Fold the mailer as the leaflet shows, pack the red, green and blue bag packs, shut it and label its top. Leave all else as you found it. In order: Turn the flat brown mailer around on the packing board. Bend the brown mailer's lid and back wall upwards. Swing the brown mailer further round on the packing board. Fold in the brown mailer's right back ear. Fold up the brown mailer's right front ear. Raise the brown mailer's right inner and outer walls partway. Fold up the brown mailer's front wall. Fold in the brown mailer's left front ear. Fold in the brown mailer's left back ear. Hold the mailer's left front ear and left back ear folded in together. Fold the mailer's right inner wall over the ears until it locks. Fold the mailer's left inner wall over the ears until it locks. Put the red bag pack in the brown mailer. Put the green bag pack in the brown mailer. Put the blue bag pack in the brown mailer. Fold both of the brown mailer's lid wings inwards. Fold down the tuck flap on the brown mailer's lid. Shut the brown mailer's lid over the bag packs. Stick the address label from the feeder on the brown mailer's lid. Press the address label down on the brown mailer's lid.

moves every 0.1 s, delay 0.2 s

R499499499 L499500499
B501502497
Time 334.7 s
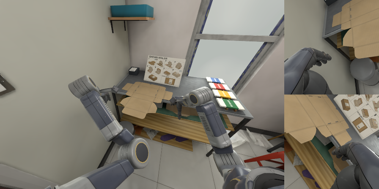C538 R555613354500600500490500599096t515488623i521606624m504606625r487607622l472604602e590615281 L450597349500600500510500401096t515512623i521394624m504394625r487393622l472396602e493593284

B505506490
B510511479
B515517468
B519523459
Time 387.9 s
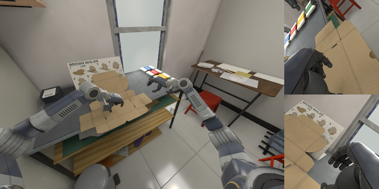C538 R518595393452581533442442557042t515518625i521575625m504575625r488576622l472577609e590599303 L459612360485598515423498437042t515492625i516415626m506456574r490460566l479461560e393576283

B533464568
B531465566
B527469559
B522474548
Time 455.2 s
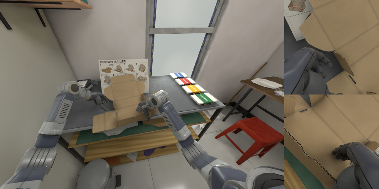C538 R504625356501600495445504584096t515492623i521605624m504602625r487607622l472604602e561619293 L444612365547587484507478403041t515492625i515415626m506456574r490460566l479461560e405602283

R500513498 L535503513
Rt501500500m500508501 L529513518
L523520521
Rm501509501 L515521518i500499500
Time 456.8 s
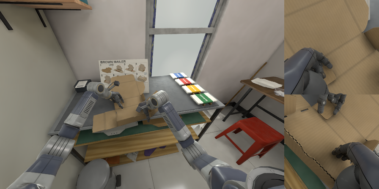C538 R503625356501600495446505584096t516492622i521605624m504612624r487607622l472604602e561620293 L466616374547587485507480402052t515497625i515402625m506456574r490460566l479461560e414600291

Rm500497502 L494469482499497492500t500502500i500509504
Rm500494503 L490484495498493486500i499514505
Rm500491503 L489497504497491483500i499512504
Rm500489504 L489503509497491483500
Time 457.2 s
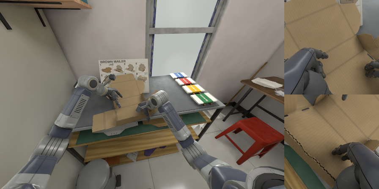C538 R503626355501600495446505584096t516492622i521605624m504618623r487607622l472604602e561620293 L464602366554583486509478403068t515507625i516391623m506456574r490460566l479461560e411600289

Rm501487504 L489505511497491483500
Rm501486504 L489505511498491483500
Rt499500501m501484504 L489505511498491483500
Rm500482504 L490505511498491483500
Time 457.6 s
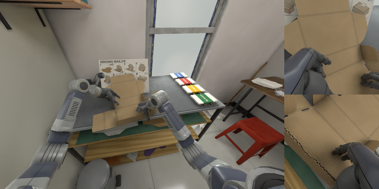C538 R503626355501600495445505584096t516492623i521605624m504616623r487607622l472604602e561619293 L460602370575566492516470406061t515507625i515404627m506456574r490460566l479461560e412606284

Rm500480504 L490506511498490483500
Rm500479504 L491506510498491484500
Rt500502500m501477504 L493504509498492486500
Rm501476504 L495503507499494489500
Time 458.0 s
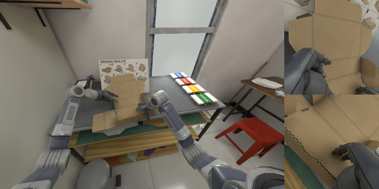C538 R503626356501600495445505584096t515490623i521605624m504615623r487607622l472604602e561619293 L456604375590544502520463409061t515507625i515404627m506456574r490460566l479461560e415611281

Rm501475503 L497502503500496494500
Rt500502501m501474504
Rm500475503
Rm500477503
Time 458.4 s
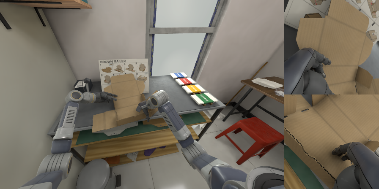C538 R503625356501600495445504584096t515492623i521605624m504610624r487607622l472604602e561619292 L454605378595531508522459412061t515507625i515404627m506456574r490460566l479461560e416614279

hold
Rt501501500m500481503
hold
Rm500486503 L502499500
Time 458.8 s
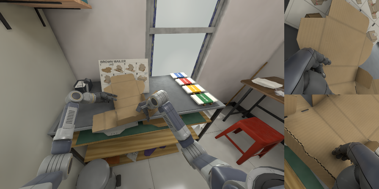C538 R503625356500600495445504583096t515492624i521605624m504602625r487607622l472604602e561619293 L454605378594532509522459412061t515507625i515404627m506456574r490460566l479461560e416614279

Rm500488503
Rm500489503 L501500500
Rm500490503
Rm500491502
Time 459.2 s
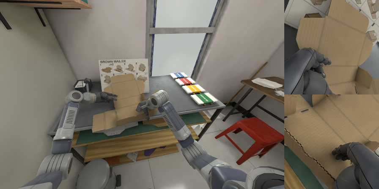C538 R503625356500600496445504584096t516492623i521605624m504601626r487607622l472604602e561619293 L455605378594532509522459412061t515507625i515404627m506456574r490460566l479461560e416613279

Rm500492502
Rm500493502
Rm499494502
Rm499495502
Rm499496502
Rm500497502
Rm500498502
Rm500499502
hold
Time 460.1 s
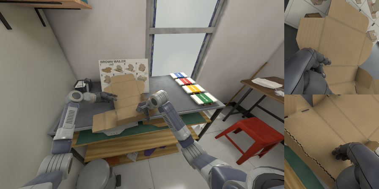C538 R503625356501600495445504583096t516492623i521605624m504602626r487607622l472604602e561619293 L454605378594532509522459412061t515507625i515404627m506456574r490460566l479461560e416613280

Rm500500502
Rm499501502
hold
Rm499502502
Rm500503501
hold
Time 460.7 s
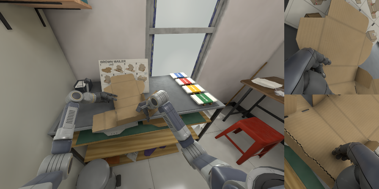C538 R503625356501600495445504584096t516492623i521605624m504603626r487607622l472604602e561619293 L454605378594532509522459412061t515507625i515404627m506456574r490460566l479461560e416613280

Rm500504501
hold
Rt499500500m499505501
hold
Rm499506501
hold
Rm500507501
hold
Rm500508500
hold
Rm499509500
hold
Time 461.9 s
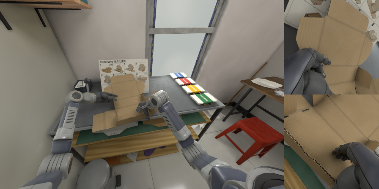C538 R503625355501600495445504584096t515491623i521605624m504604626r487607622l472604602e561620293 L454605378594532509522459412061t515507625i515404627m506456574r490460566l479461560e416613280

Rt500501500m499509500
Rm499510500
hold
hold
Rm500511499
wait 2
Rm499511499
hold
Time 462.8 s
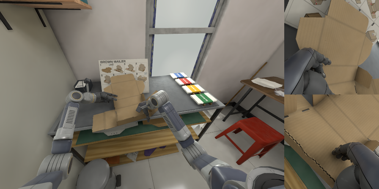C538 R503625355501600495445504584096t515492623i521605624m504605625r487607622l472604602e561620293 L454604378594532509522459412061t515507625i515404627m506456574r490460566l479461560e416613280

Rm499512499
hold
hold
hold
Rm500513498
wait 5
Rm499513498
hold
hold
Rm500508500
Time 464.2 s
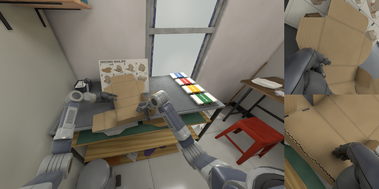C538 R503625355501600495446505584096t516492623i521605624m504611624r487607622l472604602e561620293 L454604378594532509522459412061t515507625i515404627m506456574r490460566l479461560e416613280

Rm500501501
Rm500495503
Rm500493503
Rm501490504
Rm501488505
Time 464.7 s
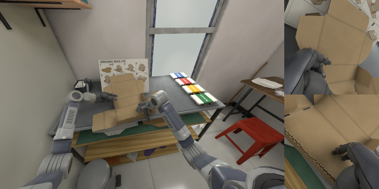C538 R503626355501600494445505584096t516492623i521606624m503620622r487607622l472604602e561620293 L454605378594532509522459412061t515507625i515404627m506456574r490460566l479461560e416613280

Rm501485505
Rm501483505
Rm501481505
Rm501479505
Rm501476505
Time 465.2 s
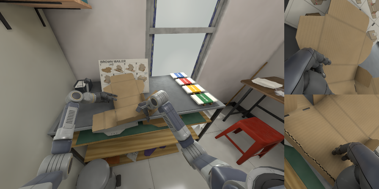C538 R503626355501600495445505584096t516492623i521605624m503619623r487607622l472604602e561619292 L455605378594532509522459412061t515507625i515404627m506456574r490460566l479461560e416613279

Rm501474505
Rm501472504
Rm501472504
Rm501473503
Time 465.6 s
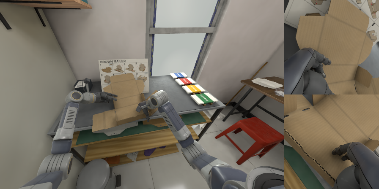C538 R503626356501600495445504584096t516492623i521605624m504613624r487607622l472604602e561619293 L455605378594532509522459412061t515507625i515404627m506456574r490460566l479461560e416613279

Rm501475503
Rm501477503
hold
hold
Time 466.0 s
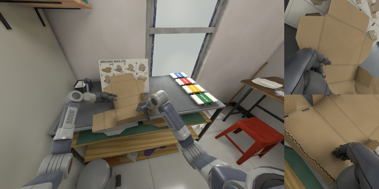C538 R503625356500600495445504584096t516492623i521605624m505603625r487607622l472604602e561619293 L455605378594532509522459412061t515507625i515404627m506456574r490460566l479461560e416613279

Rm500485502
Rm499488502
Rm499489503
Rm499490503
Rm499491503
Rm500493503
Rm500494502
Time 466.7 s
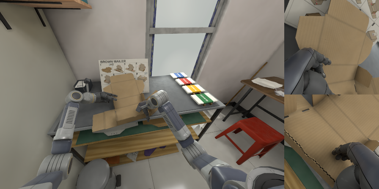C538 R503625356500600495445504583096t515492623i521605624m504600626r487607622l472604602e561619293 L455605378594532509522459412061t515507625i515404627m506456574r490460566l479461560e416613279

Rm500495502
Rm499496502
Rm499497502
Rm499498502
Rm499499502
Rm499500502
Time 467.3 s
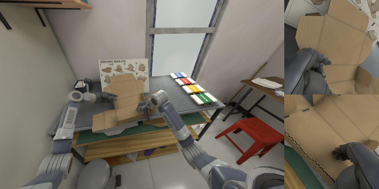C538 R503625356501600495445504583096t515492623i521605624m504601626r487607622l472604602e561619293 L455605378594532509522459412061t515507625i515404627m506456574r490460566l479461560e416613280

Rm499501502
Rm500502502
Rm500503502
hold
Rt501500500m499504501
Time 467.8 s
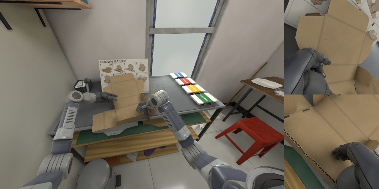C538 R503625356501600495445504583096t516492623i521605624m504602626r487607622l472604602e561619293 L454605378594532509522459412061t515507625i515404627m506456574r490460566l479461560e416613280

Rm499505501
Rm499506501
Rt500501500
Rm499507500
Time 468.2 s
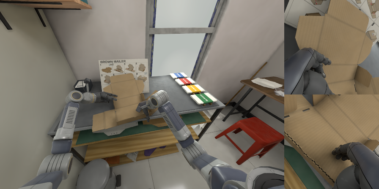C538 R503625356501600495445504584096t516491623i521605624m504603626r487607622l472604602e561619293 L454605378594532509522459412061t515507625i515404627m506456574r490460566l479461560e416613280

Rt499501500m499508500
hold
Rm499509500
Rm499509500
Rm499510500
hold
Rm499511499 L500501500t500506498i500490497
L498504497500498500500
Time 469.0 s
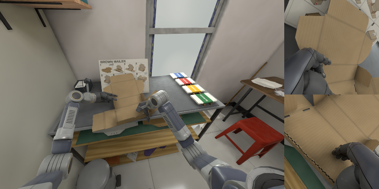C538 R503625355501600495445504584096t516492623i521605624m504604626r487607622l472604602e561619293 L454604378594532509522459412061t515507625i515404627m506456574r490460566l479461560e416613280

Rm499512499 L495508494499495500500
Rm499512499 L494513489499493500500e500514481
Rm499513499 L495516485501493500500
Rt499500500 L500510481504495499500
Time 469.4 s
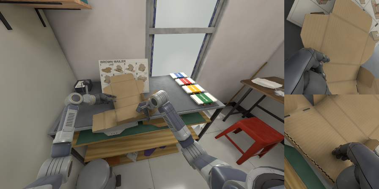C538 R503625355501600495445505584096t516492623i521605624m504604625r487607622l472604602e561620293 L453608375594532514528458413071t515512623i515396624m506456574r490460566l479461560e416617275

Rm499513499 L506502477508497498500
Rm499514499 L511501474510498497500
L512502473511498496500
L511506475512499498500
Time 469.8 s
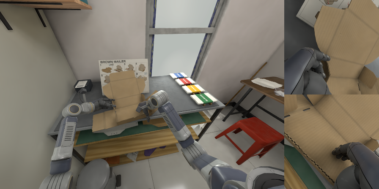C538 R503625355501600495445505584096t515492622i521605624m504605625r487607622l472604602e561620293 L454609366593527524532468411072t515512623i518394624m506456574r490460566l479461560e422627263

Rm499514498 L508510480513499500500i496501500
Rm499514498 L506510487511500500500i495501500
Rt499501501 L504508493508500501500
L502506497
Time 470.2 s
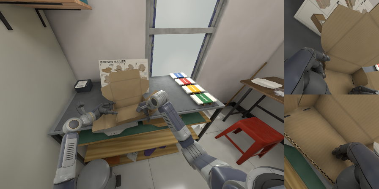C538 R503625355501600495445505584096t515492622i521605624m504608625r487607622l472604602e561620293 L457610357593521531534485407072t515512623i517394624m506456574r490460566l479461560e431634249

Li497501500
Rt500502500m500504500
Rm500499501 Lt499500500i497501500
Rm501496502
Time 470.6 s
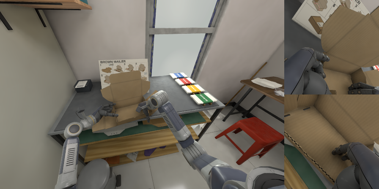C538 R503626355501600494445505584096t515491623i521605624m503619623r487607622l472604602e561620293 L458611356593520532534489407072t516512623i515394624m506456574r490460566l479461560e433635247

Rm501493503
Rm501491503
Rm501488504
Rm501486504 Lt499499500
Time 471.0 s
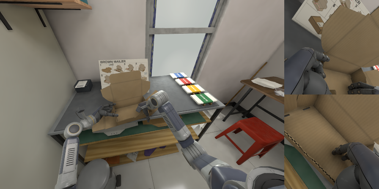C538 R503626355501600494445505584096t515492623i521605624m503619623r487607622l472604602e561620293 L458611356593520532534489407072t516512623i515395624m506456574r490460566l479461560e433635247

Rm501484504 Lt499500500
Rm501482504
Rm501480504
Rm501478504
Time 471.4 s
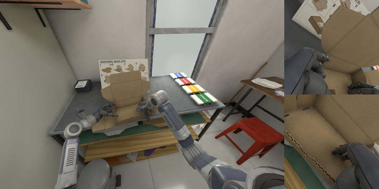C538 R503626356501600494445505584096t515492623i521605624m504617623r487607622l472604602e561619293 L458611356593520532534489407071t515512623i515395624m506456574r490460566l479461560e433635247

Rm501477504 Li496499499
Rm501476504
Rt500500501m501477504
Rm501478504
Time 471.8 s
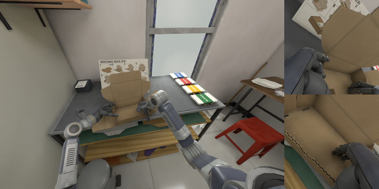C538 R503626356501600495445505584096t515492623i521605624m504610624r487607622l472604602e561619293 L458611356593520532534490407072t515512623i515395624m506456574r490460566l479461560e433635247

hold
Rt501502500m500482503
Li497498499
Rm500486503
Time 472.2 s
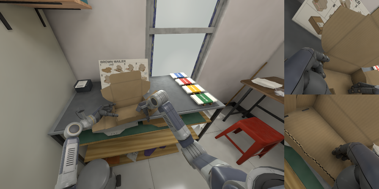C538 R503625356501600495445504584096t516491623i521605624m505603625r487607622l472604602e561619293 L458611356593520532534490407072t515512623i515395624m506456574r490460566l479461560e433635247

Rm500487503
Rm500488503
Rm500489503
Rt499500500m500490502
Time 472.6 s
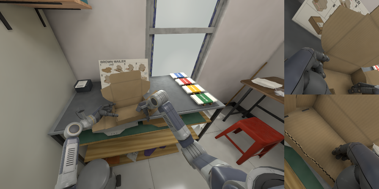C538 R503625356500600496445504584096t516492623i521605624m504602626r487607622l472604602e561619293 L458611356593520532534490407072t515512623i515394623m506456574r490460566l479461560e433635247

hold
Rm499491502
Rm499492502
Rm499493502
Rm500494503
Li497500500
Rm500495503
Li497501500
Rm500496502
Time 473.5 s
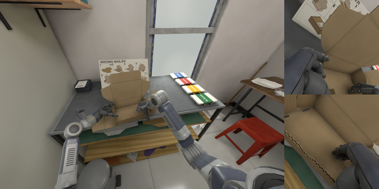C538 R503625356500600495445504583096t515491623i521605624m504603626r487607622l472604602e561619293 L458611356593520532534490407072t515512623i515394623m506456574r490460566l479461560e433635247

hold
Rm500497502
hold
Rm500498501
hold
Rm500499501
hold
Rm499499502
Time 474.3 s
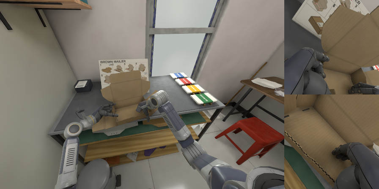C538 R503625356501600495445504584096t515491623i521605624m504604625r487607622l472604602e561619293 L458611356593520532534490407072t515513623i515394624m506456574r490460566l479461560e433635247

Rm499500502
hold
Lt501499500i498501500
Rm500501502
hold
hold
Rm500502502 Lt499501500
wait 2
Rm500503501
hold
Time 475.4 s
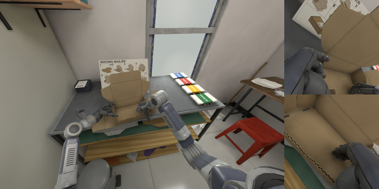C538 R503625356501600495445504584096t515491623i521605624m504605626r487607622l472604602e561620293 L458611356593520532534489407072t515513623i515395624m506456574r490460566l479461560e433635247

hold
hold
Rm500503501 Lt499499500
Rt500501500m500504501
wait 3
Rm499505500 Li497500499
hold
hold
L500504502t500499500i498501500
Rt501500501 Li498502500
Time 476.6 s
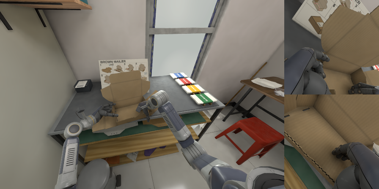C538 R503625356501600495445505584096t516492623i521605624m504606625r487607622l472604602e561620293 L458611356593520532534489407072t515512623i515395623m506456574r490460566l479461560e433635247

Rm500505501 Lt500498500i498504501
Lt499497500i497505501
Rt500501500 Lt499496501i497506502
Li497506502
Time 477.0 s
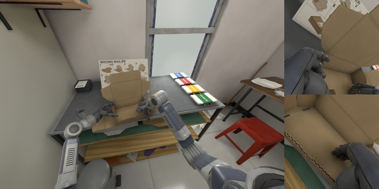C538 R503625356501600495445505584096t516491623i521605624m504606625r487607622l472604602e561620293 L458611356593520532534490407069t516511623i516397624m506456574r490460566l479461560e433635247

Li498506501
Lt499494503i499508502
Rm500506501 L500505502502501501500t499491502i500504501r500500499
Rt499500500 L500506503505500502500t499489502i500504501m500500497r500500497l500500498
